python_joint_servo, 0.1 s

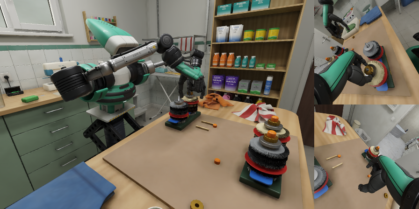R joints 114 48 -81 97 84 -76 38, 568 -133 230, -2 8 -100, 97 26 0, 41, tips 15 8 125, 15 85 126, 7 43 74, -10 41 66, -21 39 60. L joints 120 54 -98 100 126 -68 -38, 484 121 171, -1 1 -100, -15 99 1, 20, tips 13 -24 125, 14 -73 126, 6 -45 63, -10 -41 56, -22 -41 52. Torso joints 217. Base. Camera 734 -709 413, -46 82 -35, 88 48 -3
right.servo_j([1.985, 0.834, -1.411, 1.698, 1.469, -1.326, 0.667])
right.gripper.move(0.041)
right.move_thumb(0.015, 0.008, 0.125)
right.move_index(0.015, 0.085, 0.126)
right.move_middle(0.007, 0.043, 0.074)
right.move_ring(-0.010, 0.041, 0.066)
right.move_little(-0.021, 0.039, 0.060)
left.servo_j([2.092, 0.936, -1.702, 1.744, 2.191, -1.185, -0.661])
left.gripper.move(0.020)
left.move_thumb(0.013, -0.024, 0.125)
left.move_index(0.014, -0.073, 0.126)
left.move_middle(0.006, -0.045, 0.063)
left.move_ring(-0.010, -0.041, 0.056)
left.move_little(-0.022, -0.041, 0.052)
torso.move(0.217)
base.move(0.000, 0.000, 0.000)

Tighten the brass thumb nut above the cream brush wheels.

right.move_index(0.015, 0.084, 0.126)
left.servo_j([2.243, 1.019, -1.837, 1.956, 1.911, -0.991, -0.037])
left.gripper.move(0.019)
left.move_thumb(0.014, -0.024, 0.125)
left.move_index(0.014, -0.072, 0.126)
left.move_middle(0.006, -0.044, 0.064)
base.move(0.000, 0.000, 0.001)
